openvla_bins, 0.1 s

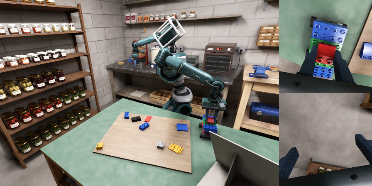R -37 -329 1644, 5 91 41, -13 42 -90, 110. L 397 147 810, 5 91 42, -95 -9 30, 30. Base. Camera 597, -5 -91 -41

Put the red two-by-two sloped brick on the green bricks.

128 128 128 128 128 128 255 128 129 128 128 128 128 47 128 128 128
